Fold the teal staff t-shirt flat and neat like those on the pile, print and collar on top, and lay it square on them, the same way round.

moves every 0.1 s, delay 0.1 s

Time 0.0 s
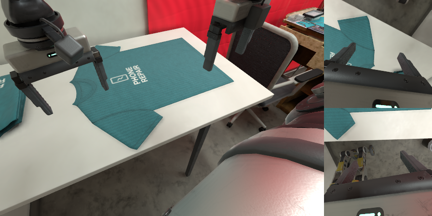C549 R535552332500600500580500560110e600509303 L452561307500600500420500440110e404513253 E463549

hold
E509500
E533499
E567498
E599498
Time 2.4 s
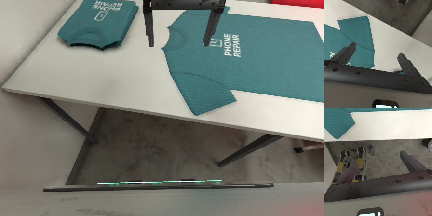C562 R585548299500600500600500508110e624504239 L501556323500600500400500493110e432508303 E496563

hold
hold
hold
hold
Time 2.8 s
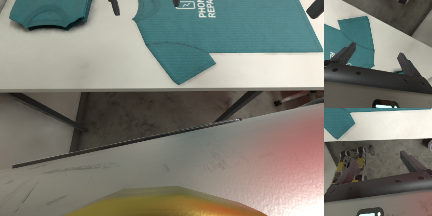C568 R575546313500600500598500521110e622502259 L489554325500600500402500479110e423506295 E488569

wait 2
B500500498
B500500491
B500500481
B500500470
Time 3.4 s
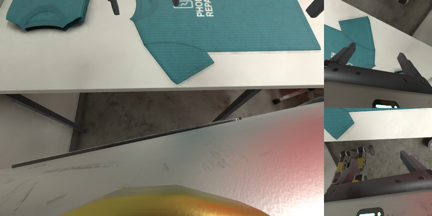C569 R575546313500600500598500521110e622502260 L489554325500600500402500479110e423506294 E488569

R501500499 L501500500 B500500460
B500500452
B500500444
B500500437
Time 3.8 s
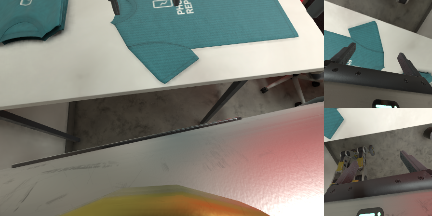C568 R575546313500600500598500521110e621502261 L489554325500600500402500479110e422506293 E488569

L501500500 B500500432
B500500427
R501500500 B500500423
B500500421
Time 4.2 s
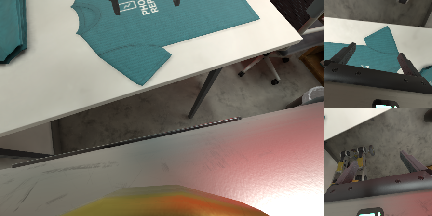C569 R575546313500600500598500521110e621502262 L489554325500600500402500479110e421506293 E488569

B500500421
R500500499 B500500422
B500500424
B500500427
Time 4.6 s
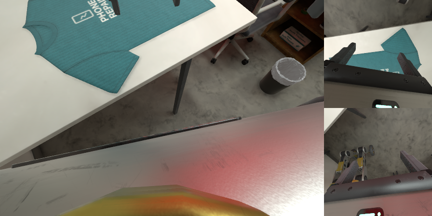C569 R575546312500600500598500521110e621502262 L489554325500600500402500479110e422506293 E488569

B500500431
B500500436
B500500444
R499500501 B500500452
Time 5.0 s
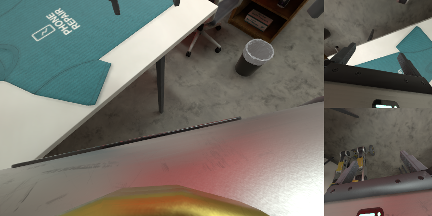C568 R575546312500600500598500521110e621502261 L489554325500600500402500479110e422506293 E488569

L499500500 B500500460
B500500469
B500500480
L499500500 B500500490
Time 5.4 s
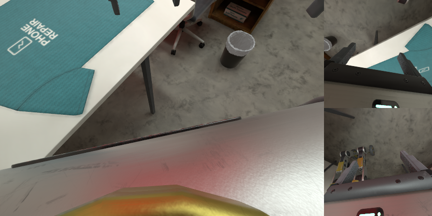C568 R575546313500600500598500521110e621502260 L489554325500600500402500479110e423506295 E488569

R499500500 B504500498
B515500500
B530500500
B544500499
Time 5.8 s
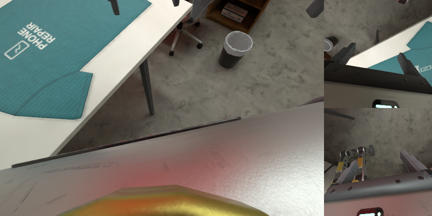C568 R575546313500600501598500521110e622502258 L489554325500600500402500479110e423506294 E488569

B553500499
B557500499
B558500499
B554500499
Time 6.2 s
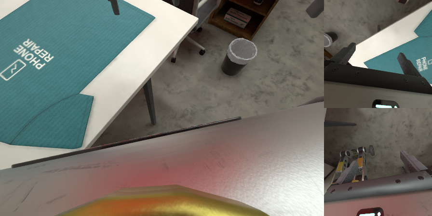C569 R575546313500600500598500521110e622502256 L489554325500600500402500479110e424506292 E488569

B546500499
B535500500
B521500500
B507500501
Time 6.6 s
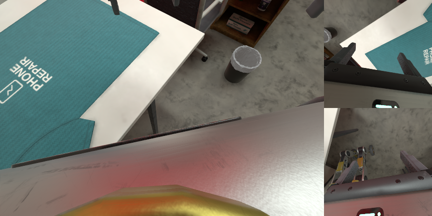C569 R575546313500600500598500521110e622502257 L489554325500600500402500479110e424506293 E488569

B500500507
B498500517
B499500528
R499500502 L498500501 B500500539
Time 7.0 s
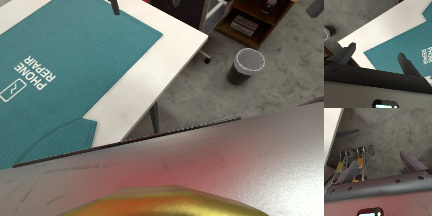C568 R575546313500600500598500521110e622502258 L489554325500600500402500479110e424506296 E488569

R499500501 B501500549
L499500500 B501500557
B501500563
B500500569
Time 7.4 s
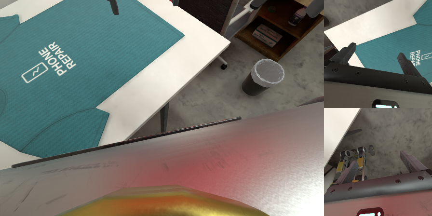C569 R574546313500600500598500521110e622502256 L488554325500600500402500479110e425506297 E488569

B500500574
R499500500 B500500577
B500500578
B500500578
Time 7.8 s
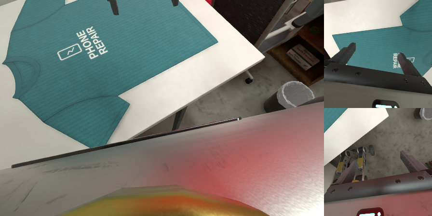C569 R574546313500600500598500521110e623502256 L488554325500600500402500479110e425506297 E488569

B500500576
B500500573
B500500568
B500500562
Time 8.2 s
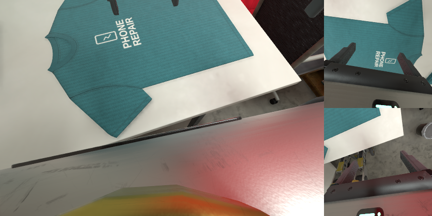C569 R574546313500600500598500521110e623502256 L488554325500600500402500479110e425506297 E488569

B500500555
B500500546
R501500500 B500500536
B500500526
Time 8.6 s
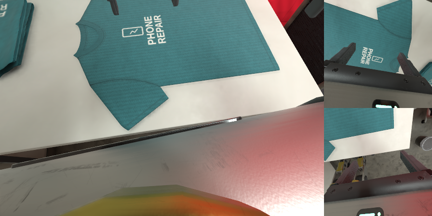C569 R574546313500600500598500521110e622502258 L488554325500600500402500479110e424506296 E488569

L501500500 B500500515
R501499499
L501500500
hold
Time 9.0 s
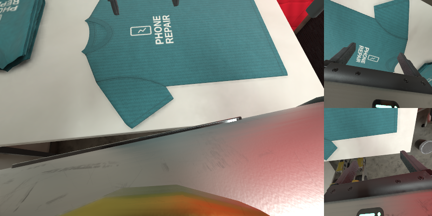C569 R575546313500600500598500521110e622502259 L489554325500600500402500479110e423506295 E488569

hold
hold
E498488
E493464
E487439
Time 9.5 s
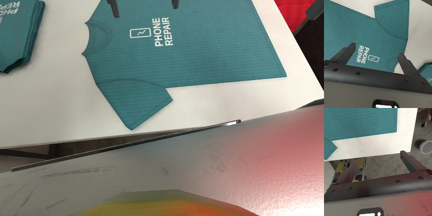C567 R574546313500600500598500522110e622503259 L488555324500600500402500478110e423506294 E488567

E485428
E487441
hold
hold
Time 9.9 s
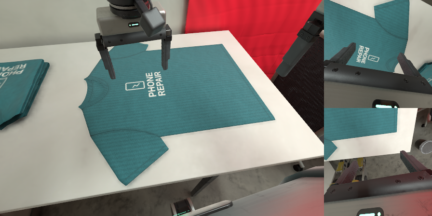C552 R570551312500600500596500527110e620508261 L483560319500600500404500473110e420512285 E484552

hold
hold
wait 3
R500501500500501500460 L499501500500501500460
R501502501500501500460 L499502500500501500460
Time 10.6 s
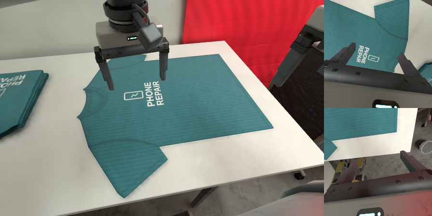C550 R569552312500600500596500528110e620508262 L482560318500600500404500472110e419512284 E484550

R501503502500503500460 L497503500500503500460
R502504503500504500482 L496504500500504500485
R502506505500506500500 L494505501500505500500
R502508506500507500500 L493507501500507500500
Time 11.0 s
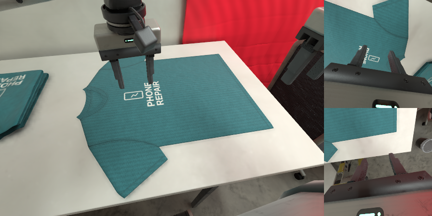C550 R570553313500600500597500524056e620508262 L481562318500600500403500476056e418513284 E484550

R503510507500508500500 L491509500500509500500
R504512507500510500500 L490510500500510500500
R504513509500512500500 L488511501500511500500
R504515510500513500500 L487513502500513500500
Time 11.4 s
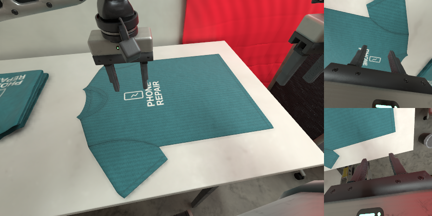C550 R571558316500600500599500512056e620509263 L478565319500600500401500489056e415516283 E484550

R505516511500513500500 L486514502500514500500
R505516511500514500500 L485514501500514500500
R505517511500515499500 L485514501500514500500
R505517511501515499500 L484514502500515500500
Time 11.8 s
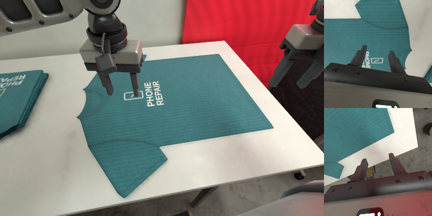C550 R573565320500600500600500491056e620511266 L471571319500600500400500509056e410520282 E484550

R505517511501514500500 L485515501500515500500
R506517511500514500500 L485514501500514500500
R505517512500515500500 L485514501500514500500
R505517512500515500500e500513507 L485515501500515500500
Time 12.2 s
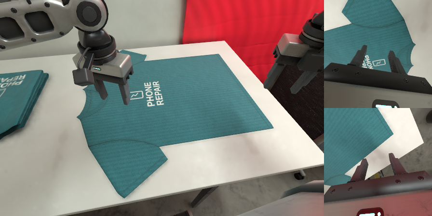C550 R575572325500600500595500469056e620516269 L465577320500600500405500531056e405524279 E484550

R505516511500514500500e499507506 L484515502500515501500
R505516511500514500500e498500506 L484514501500514500500e491504494
R505517511501515500500 L485514501500514500500
R505517511501515500500 L485514502500515500500
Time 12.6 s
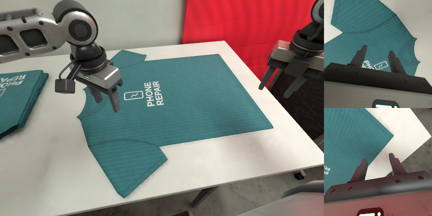C550 R577579330500600500586500449056e619519272 L458584320500600500414500551056e400527277 E484550

R505517512500514500500 L485514502500515500500
R505517512500514500500 L485514501500514500500
R505516512500514500500 L484515501500514500500
R505516511500515500500 L485515501500514500500
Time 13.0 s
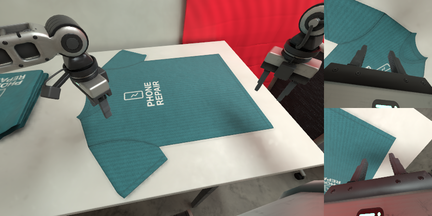C550 R580587335500600500572500431056e617515276 L451590321500600500428500569056e397530274 E484550

R505517511500515500500 L485514501500514500500
R505517511501514500500 L485514502500515500500
R506517511501514500500 L484514502500515500500
R505516511500514500500 L485515501500515500500
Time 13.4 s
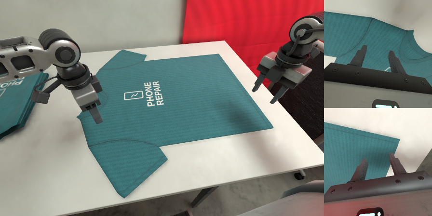C550 R582594340500600500555500417056e613512282 L444596321500600500445500583056e393533271 E484550

R505516511500514500500 L486514501501514500500
R505515511500513500500 L486513501500513500500
R505514509500512500500 L488511501500511500500e496501496
R503512508501511500500 L489510501500510500500
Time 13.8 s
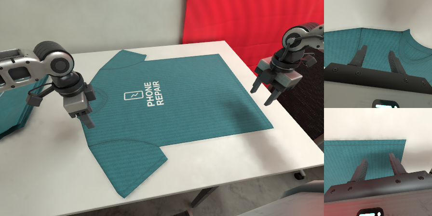C550 R584602345500600499536500407056e609511288 L438603322500600500464500593056e391536268 E484550

R503510507501509500500 L490508501500509501500
R503508506500507500500 L492507501500508500500
R502507505500506500500 L494506501500506500500
R502506503500505500500 L495505500500504500500
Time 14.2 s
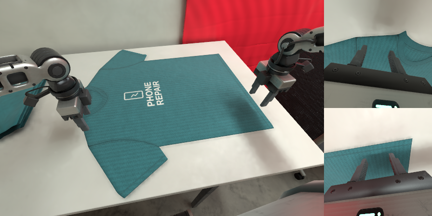C550 R586606348500600500522500403056e606512292 L434606322500600500478500597056e390536267 E484550

R502503502 L497503500500503500500
R501502501500501500500 L498502500500502500500
R500501501
hold
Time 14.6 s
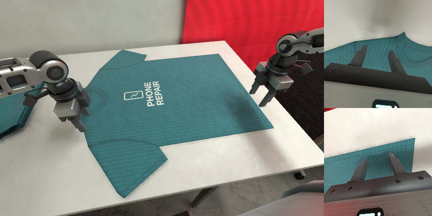C550 R586608349500600500518500402056e605512293 L432608322500600500483500599056e389537267 E484550

hold
hold
R500502500 L500502500
R500504500 L500504500
R500507500 L500507500
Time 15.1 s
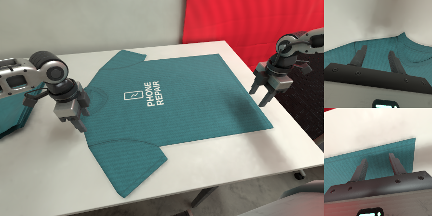C550 R586608350500600500518500402056e605512293 L432608322500600500483500598056e389537267 E484550

R500510500 L500510500
R500513501 L500513500
R500514501 L500515500
R500513500 L500514500
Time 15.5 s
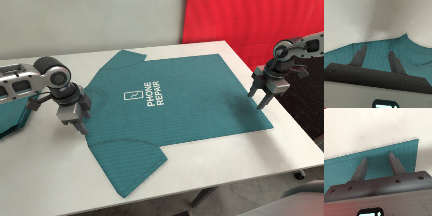C550 R586613350500600500518500402056e604514295 L432613322500600500483500598056e390539267 E484550

R501512500 L500511500
R500508500e494499506 L500508500
R500505500e494496505 L500505500
hold
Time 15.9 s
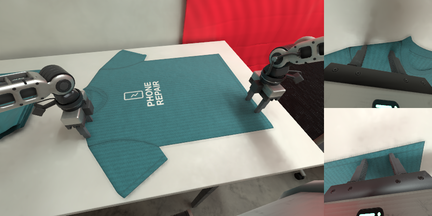C550 R586617350500600500518500402056e602515298 L432617323500600500483500598056e391542267 E484550

L500503500500500500500
hold
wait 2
R501503500500501500497 L500503500500500500497
R501502500 L500502500
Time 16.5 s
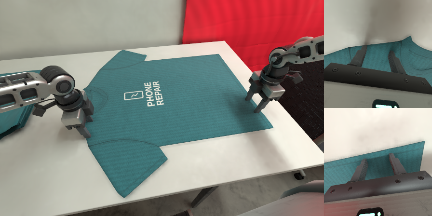C550 R586617350500600500518500402056e601515299 L432618323500600500483500598056e391542267 E484550

R501502500500500500497 L500502500499500500497
hold
R500502499499500500497 L500502499500500500497
hold
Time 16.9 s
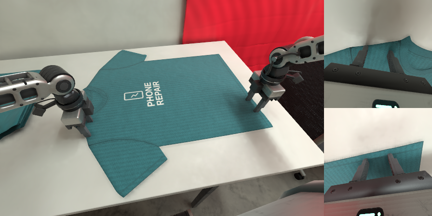C550 R586617350500600501517501401050e601514298 L432618323500600500483500599051e391542267 E484550

R501502499500500500497 L500502499499500500497
hold
R501502499500500500497 L500502500500500500497
hold
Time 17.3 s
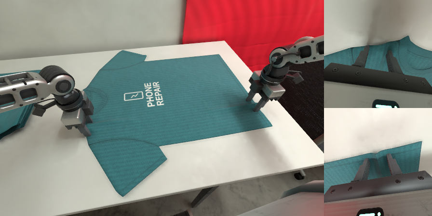C550 R586617350500600501517501401044e601514298 L432618323500600500483500599045e391542267 E484550

R500502499499500499497 L500502499499500500497
hold
R501502500500500500497 L500502499500500500497
hold
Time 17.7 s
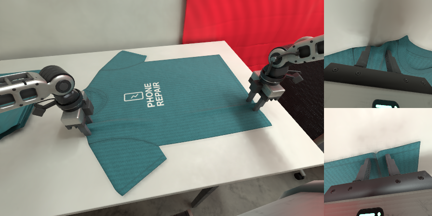C550 R586617350500600500517500401039e601514299 L432618323501600500483500599039e391542267 E484550

R501502499500500500497 L500502499499500501497
hold
R500502499499500500497 L499502500499500500497
hold
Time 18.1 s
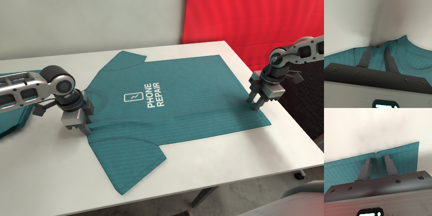C550 R586617350500600501517501401033e601514298 L432618323500600500483500599033e391542267 E484550

R501502500500500500497 L500502499500500500497
hold
R501502499500500500497 L500502499500500500497
hold
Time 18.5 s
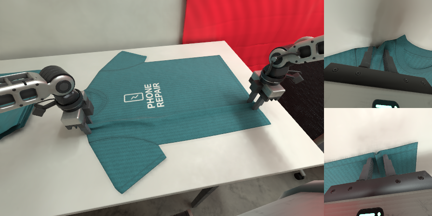C550 R586617350500600500517500401027e601514298 L432618323500600501483499599028e391542267 E484550

R500502499499500500497 L499502500499500500497
hold
R501502499500500500497 L500502500499499500497
hold
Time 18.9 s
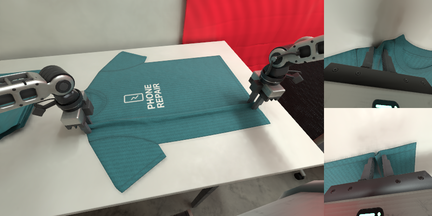C550 R586617350500600500517500401021e601514298 L432618323500600500483500599022e391542267 E484550

R501502499500500500497 L500502499500500500497
hold
R500502499499500499497 L500502499500500500497
hold
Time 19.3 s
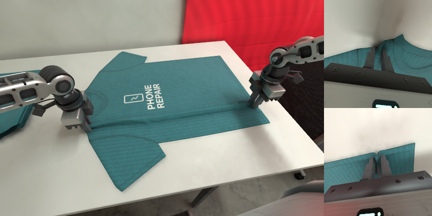C550 R586617350500600501517501401016e602514298 L432618323501600501483500599016e391542267 E484550

R501502500500500500497 L500502499499500501497
hold
R501502499500500500497 L500502500499500500497
hold
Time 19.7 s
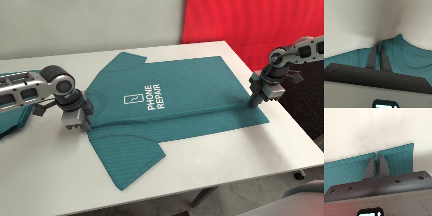C550 R586617350500600501517501401010e601514298 L432618323500600500483500599011e391542267 E484550

R500502499499500500497 L500502499500500500497
hold
hold
hold
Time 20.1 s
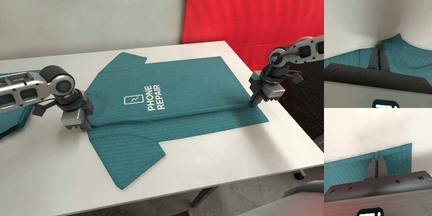C550 R586617350500600500517500401004e601514298 L432617323500600501483499599004e391542267 E484550

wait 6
R501501500 L499501500
R500499501 L499499501
R500495502 L499495502
R500491504 L500491504
R500487505 L499487505
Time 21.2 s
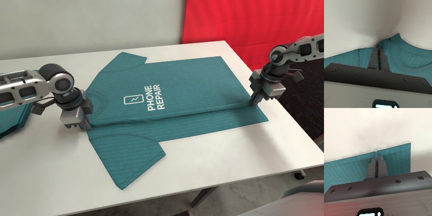C550 R586616351500600500517500401004e601514298 L432616323500600500483500599004e391541267 E484550

R499483507 L499484506e500489502
R498480508 L498480508
R498478509 L498477509
R499476509 L498475510
